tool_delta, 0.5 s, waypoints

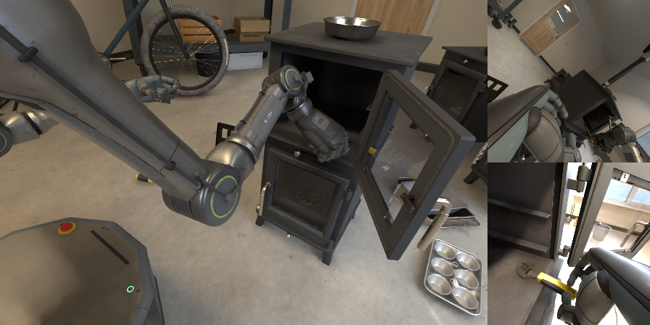R 248 414 613, 24 93 29, 77 0 -64, 6, tips 22 36 129, 22 66 129, 8 53 75, -12 51 67, -26 50 61. L -219 319 808, 81 0 -59, -59 -1 -81, 19, tips 20 -30 128, 20 -82 130, 7 -51 88, -12 -48 78, -26 -47 71. Camera 921, 2 59 81, 100 -3 0

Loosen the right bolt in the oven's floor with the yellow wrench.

R499512501503500492494t502527484i504480485m500499501r500499500l501499500 L500500500500500500501t500500500i500500500m500500499r500500499l500500499
